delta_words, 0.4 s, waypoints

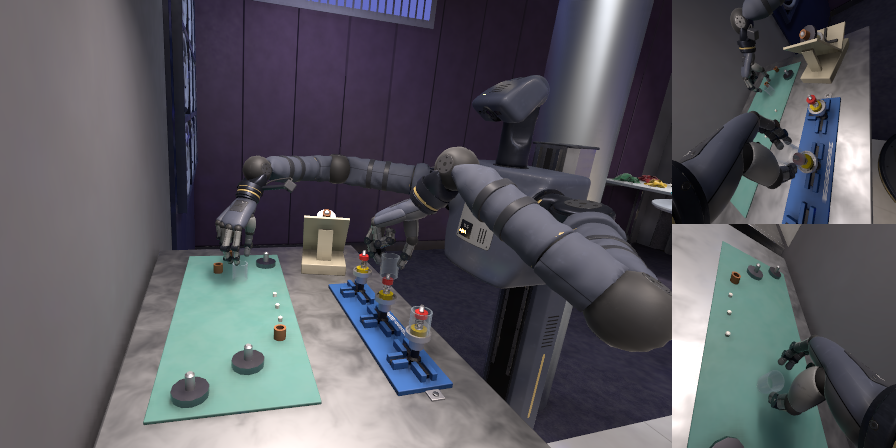R -207 351 901, 0 100 0, -31 0 -95, 44, tips 15 17 125, 23 76 126, 6 77 125, -10 40 66, -22 39 60. L 129 269 730, 0 100 0, 84 0 -54, 29, tips 15 -25 124, 24 -68 126, 6 -68 125, -10 -42 56, -22 -42 51. Base. Camera 1281, 2 27 96, 100 -8 0

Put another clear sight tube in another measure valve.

R right 0 open 1t500500500i500500500m500500500r500500499l500500500 L down 34 near 1 tipaway 0 close 15t502484496i499508498m500506498r500500500l501501501 B500500500
